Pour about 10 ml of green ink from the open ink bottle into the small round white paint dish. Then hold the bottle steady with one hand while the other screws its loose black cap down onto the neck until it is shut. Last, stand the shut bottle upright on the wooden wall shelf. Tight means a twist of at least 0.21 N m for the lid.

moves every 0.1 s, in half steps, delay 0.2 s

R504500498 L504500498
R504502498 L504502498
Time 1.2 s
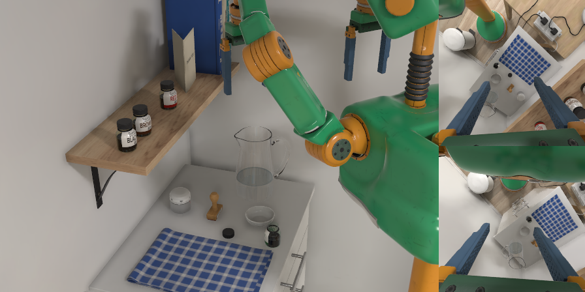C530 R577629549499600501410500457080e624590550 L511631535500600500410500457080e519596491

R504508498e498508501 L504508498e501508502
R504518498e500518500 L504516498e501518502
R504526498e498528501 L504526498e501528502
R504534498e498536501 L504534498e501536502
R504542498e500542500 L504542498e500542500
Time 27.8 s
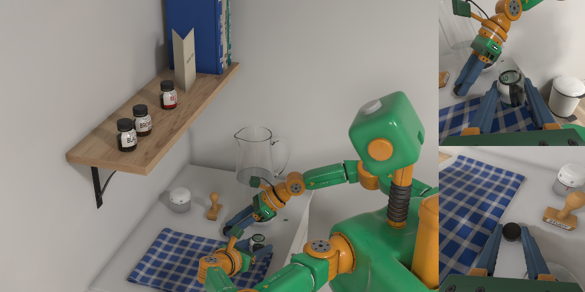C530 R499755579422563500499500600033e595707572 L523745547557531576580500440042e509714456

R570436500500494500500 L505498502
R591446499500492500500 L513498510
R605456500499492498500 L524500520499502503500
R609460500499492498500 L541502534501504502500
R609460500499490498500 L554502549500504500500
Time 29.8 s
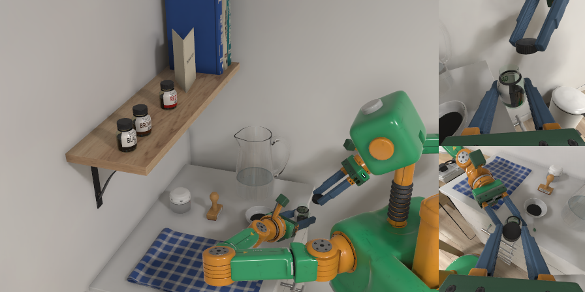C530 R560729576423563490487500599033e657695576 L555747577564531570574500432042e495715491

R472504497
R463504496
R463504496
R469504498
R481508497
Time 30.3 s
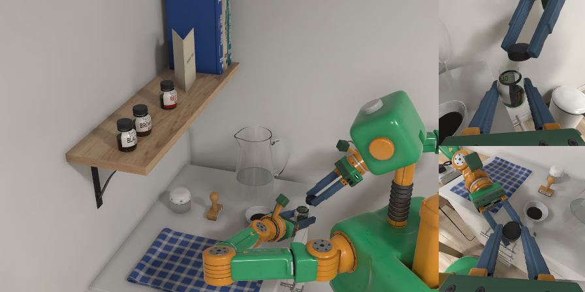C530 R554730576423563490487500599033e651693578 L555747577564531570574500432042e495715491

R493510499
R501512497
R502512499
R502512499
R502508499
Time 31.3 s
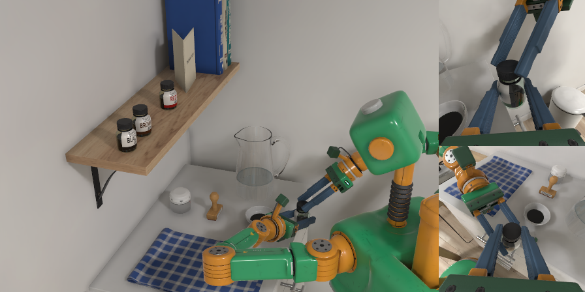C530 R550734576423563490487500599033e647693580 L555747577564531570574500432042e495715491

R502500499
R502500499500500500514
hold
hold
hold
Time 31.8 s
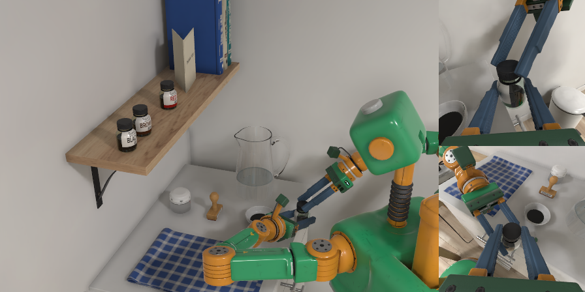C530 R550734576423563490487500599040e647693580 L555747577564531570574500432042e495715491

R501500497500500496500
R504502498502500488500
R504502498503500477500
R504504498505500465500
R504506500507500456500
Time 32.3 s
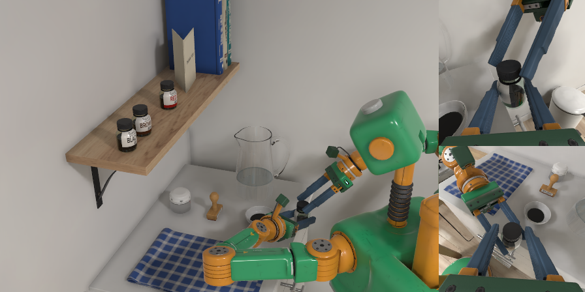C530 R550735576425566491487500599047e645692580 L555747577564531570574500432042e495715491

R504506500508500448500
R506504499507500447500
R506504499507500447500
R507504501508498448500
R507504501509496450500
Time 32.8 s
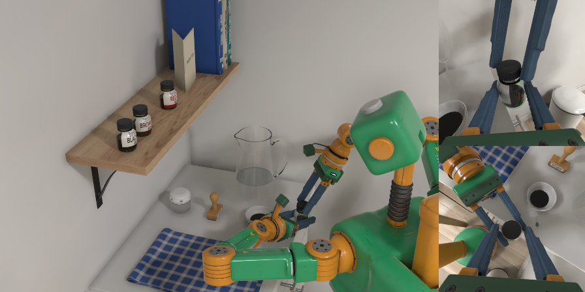C530 R551736576457590494487500599047e627682576 L555747577564531570574500432042e495715491

R507502501510482458500
R506500499509462470500
R504500500508438483500
R504500500504416494500
R504500500502404499500e493506499
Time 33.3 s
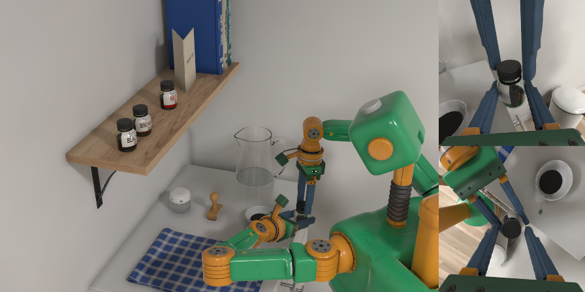C530 R552736576496600499473500596047e604683568 L555747577564531570574500432042e495715491

R504500500501400502500
R502500499501398502500
R502500499501398502500
R502500499501400502500
R504500500500406500500
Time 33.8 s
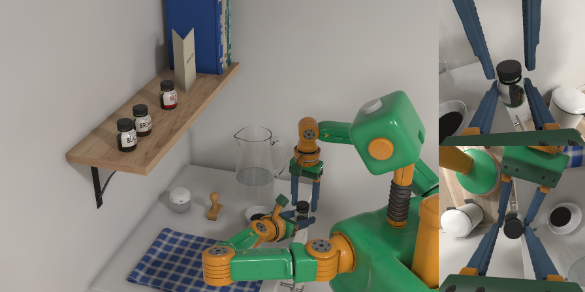C530 R552736576500600500411500545047e602685567 L555747577564531570574500432042e495715491

R504500500500420500500
R502500499500442500500
R504500498500466500500
R504500498
R504500498501498502460
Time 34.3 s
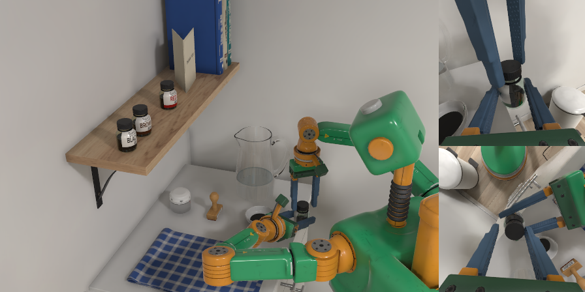C530 R552736576500600500404500471047e601687569 L555747577564531570574500432042e495715491

R502500499501500502460
R504500498500500500460
hold
hold
hold
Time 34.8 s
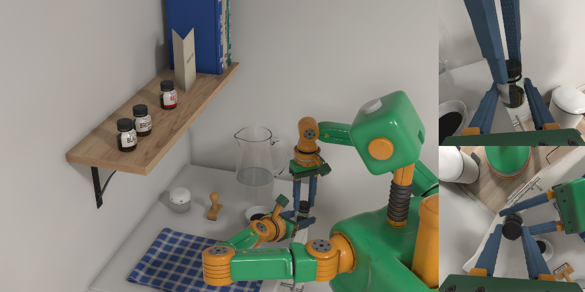C530 R552736576500600500406500465033e601688569 L555747577564531570574500432042e495715491

R504502498500524500500
R504502498499568498500
R504502498499602498500
R504502498502614499500
R504502498502616499500
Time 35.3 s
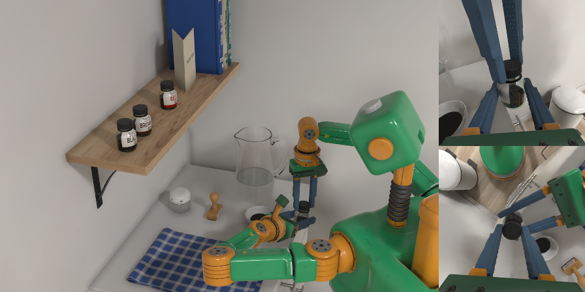C530 R552736576500600500401500486033e601687569 L555747576564531570574500432042e495715491

R503502497500616500500 L502498499
R503502497500616500500
R501502497500614500500
R502502499502616499500
R502502499503616501500
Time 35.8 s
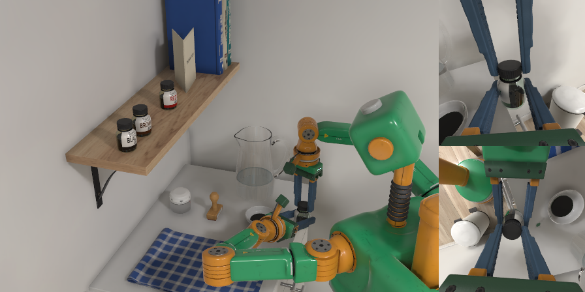C530 R552736576501600499437501577033e601686567 L555747576564531570574501432042e495715491

R502502499504616500500
R500502500504614498500
R501502502504614498500
R502500504504616498500
R503500503504616498500
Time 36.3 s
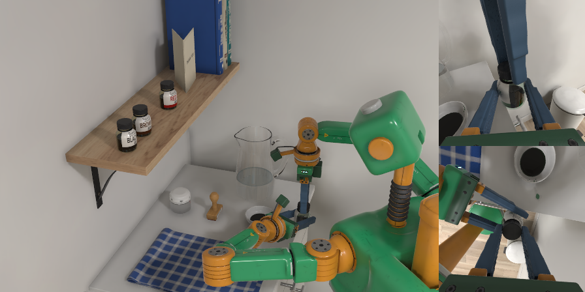C530 R552736576500600498534502594033e601684566 L555747577564531570574501432042e495715491

R503502503505616498500
R504502505505614496500
R506502504505614496500
R506502504504616494500
R508502503502616495500
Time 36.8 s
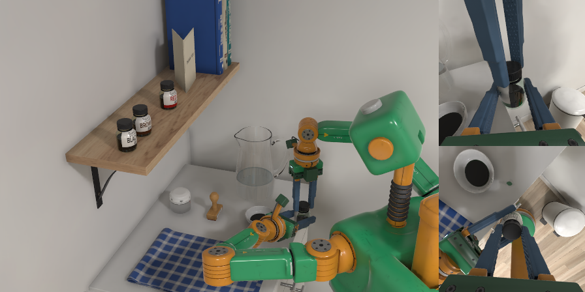C530 R551736576499600498598502520033e601681564 L555747577564531570574499433042e495715491

R508500503502606495500
R508502503502592495500
R510502502502574495500
R510502502500558496500
R510502502500544496500
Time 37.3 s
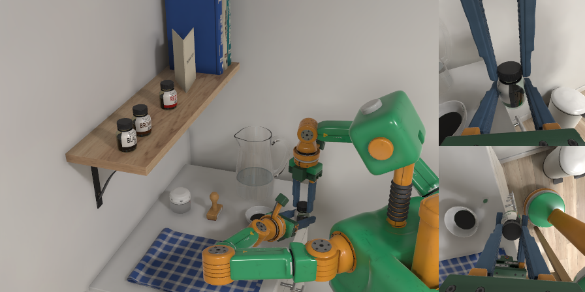C530 R551736576498600500572501431033e601679561 L555747577564531570574499432042e495715492

R508502503501534497500
R508502503501522497500
R507502501501512497500
hold
hold
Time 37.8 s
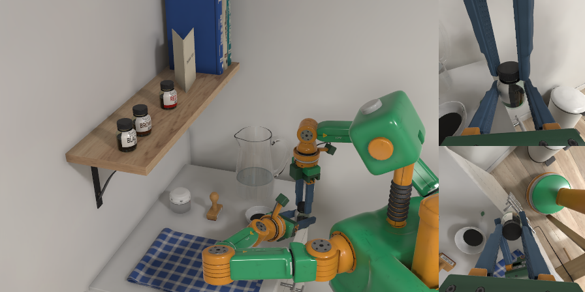C530 R551737576499600500543500410033e600679560 L555747577565532569573500432042e495715492

hold
R504500498500500500500
hold
hold
hold
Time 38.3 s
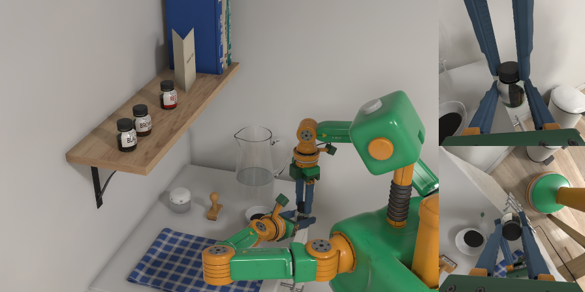C530 R551737576499600500542500409033e600679560 L555747577565532569573500432042e495715492

R504500498500500500500
hold
hold
hold
hold
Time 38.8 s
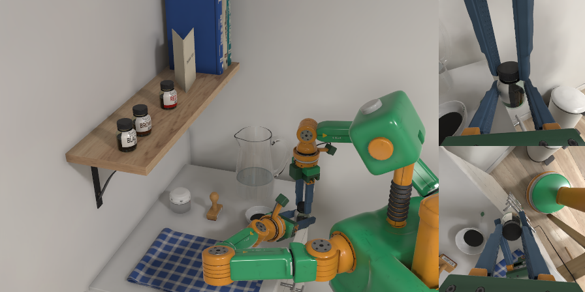C530 R551737576499600500542500409033e600679560 L555747577565532569573500432042e495715491

R504500498500500500517
hold
hold
hold
R504496500
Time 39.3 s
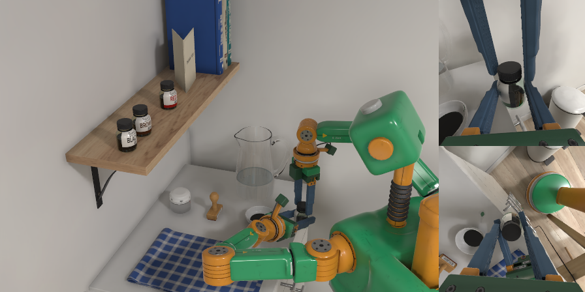C530 R551737576499600500542500409050e600679560 L555747577564531570574500432042e495715491

R505490502500502500500
R511480504501502497500
R520472506e511500510
R539468509500500500507e532488519
R559472516
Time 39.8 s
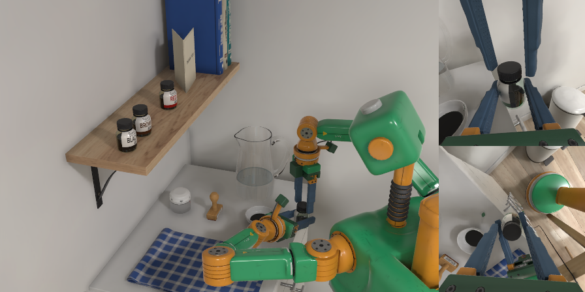C530 R552734576500600500541500409050e600678560 L555747577564531570574500432042e495715491

R557480515
R534490507
hold
hold
hold
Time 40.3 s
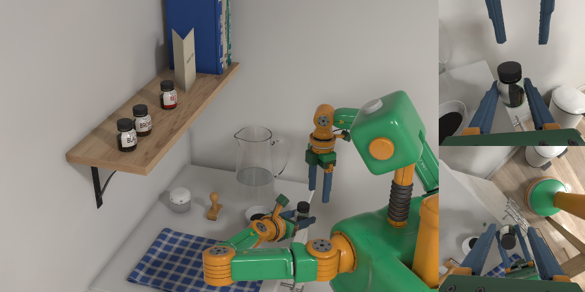C530 R562728579499600500541500409057e610674563 L555747577564531570574500432042e495715491

hold
hold
hold
R539494509500500500507 L495486498500498500500
R574490520500500500515 L484468498502494499500
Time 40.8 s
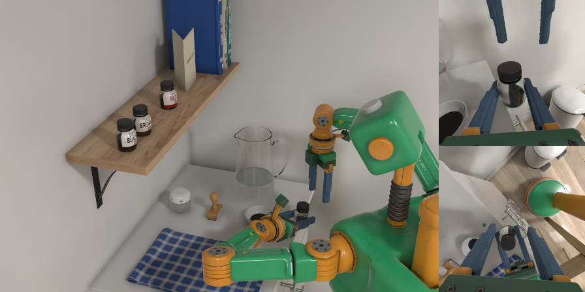C530 R562729579500600500541500409057e610674563 L555747577564531570574500432042e495715491

R594486525 L469438498502486499500
R589486524 L453412497502478499500
R566490517 L443394494502476499500
R541496508 L440390493502474499500
R519498503 L437392495501474497500
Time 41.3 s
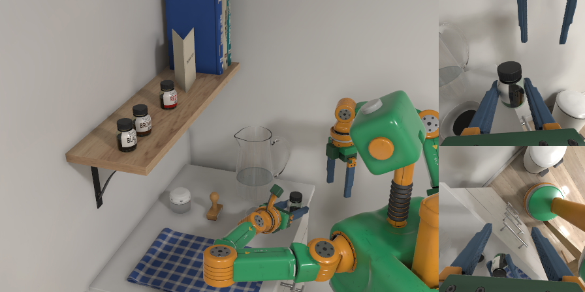C530 R578726584499600499541500409072e626671566 L548736576557531576580500440042e495710484

L435392496503472497500
L435390496504472498500
L436390493502472499500
L438390492502474499500
L436392493502472499500
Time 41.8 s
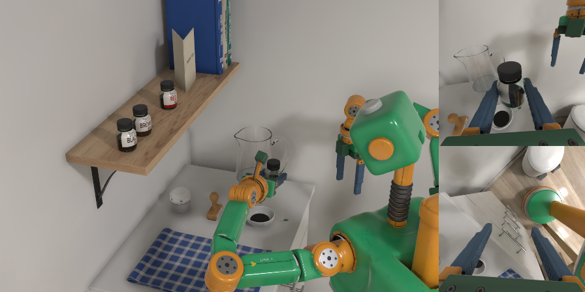C530 R583726585500600499541499409072e630671566 L529706575536532588593500462042e497705477

L435392491504468498500
L433394488504462498500
L431394482503456501500
L429394478503450501500e516444528
L430396474502446499500e520442537
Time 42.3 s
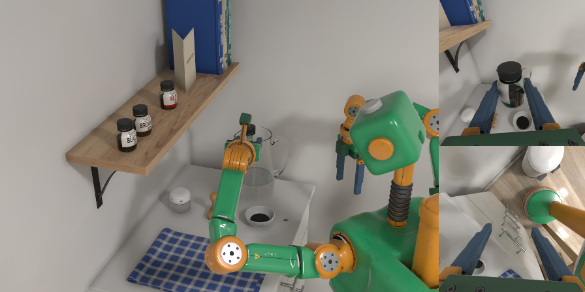C530 R583726585500600500541500409072e630671566 L513682573514532594599499486042e499697480

L427398473502444499500e527438543
L425406474503444501500e537436540
L421416473503444501500
L412442477503442501500
L403466479503442501500
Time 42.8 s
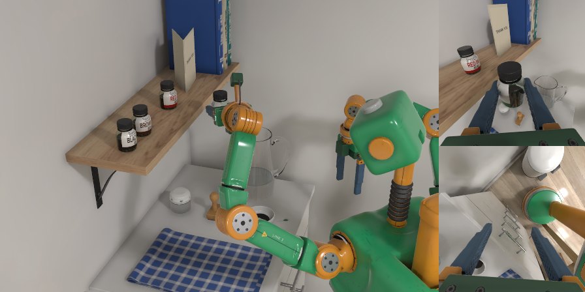C530 R583726585500600500541500409072e630671566 L493656567471532590595500531042e505681489

L403484483503446503500
L411494486502452504500
L437498490501464502500
L466498493499478503500
L489496494
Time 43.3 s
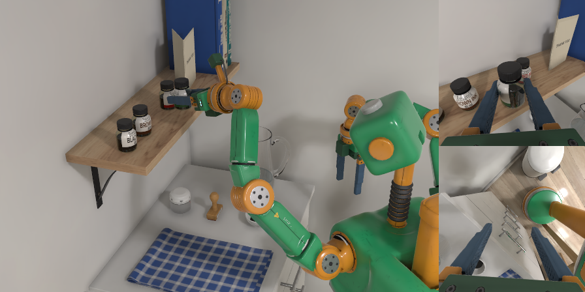C530 R583726585500600500541500409072e630671566 L469648563433531568571499570042e513673496

hold
hold
hold
hold
L504500500
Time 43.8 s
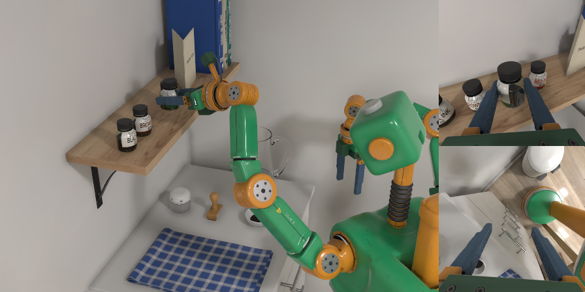C530 R583725585500600500541500409072e630671566 L464648561427531561564500577042e514672498

L501502502
L494508507
L484518513
L477528521
L475532522
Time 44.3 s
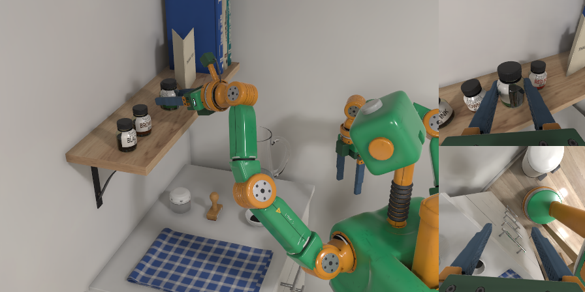C530 R583725585500600500541500409072e630671566 L463649562427531561564501577042e514672499

L481534517
L491528508
L500520500
L504514498
hold
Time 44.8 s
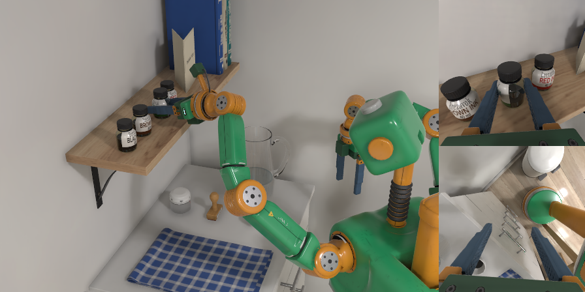C530 R583726586500600500541500409072e630671566 L457657567427531561564500577042e509677499

hold
L504500498
hold
hold
hold
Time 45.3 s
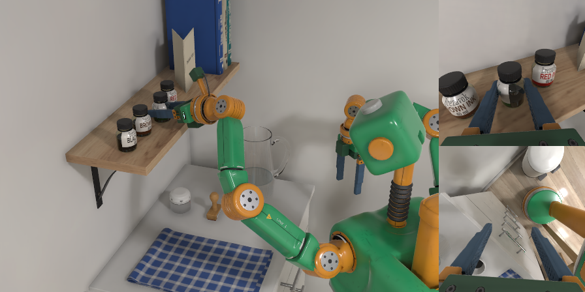C530 R583726585500600500541500409072e630671566 L457659567427531561564500577042e508678498

hold
hold
L505498498
hold
hold
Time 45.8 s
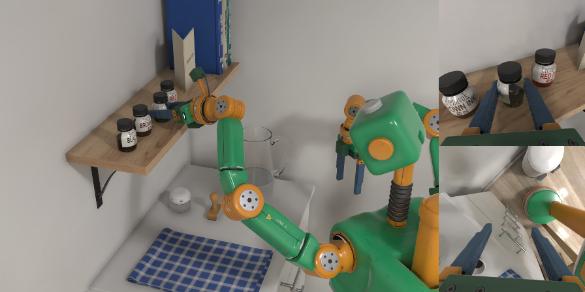C530 R583726585500600500541500409072e630671566 L457659567427531561564500577042e508678498

hold
L504500498
L504504498
L504508498
L504510498
